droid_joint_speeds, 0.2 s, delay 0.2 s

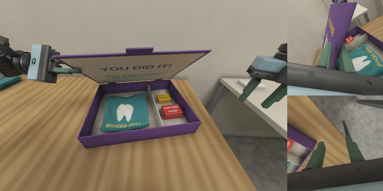R joints 156 58 -96 102 -68 105 73, 485 -325 176, -3 4 -100, -46 -89 -2, 45. L joints 137 69 -91 94 -7 60 -123, 543 243 248, 11 -99 -9, -70 -1 -72, 18. Torso joints 257. Base. Head 3 38. Camera 245 4 369, 79 4 -62, 5 -100 0

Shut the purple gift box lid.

[0.01, 0.02, 0.11, 0.47, -0.09, -0.20, 0.09, 0.65, -0.06, 0.08, 0.02, 0.13, -0.07, -0.02, -0.15, 0.83, 0.000, 0.000, 0.000, 0.00, 0.00, 0.00]
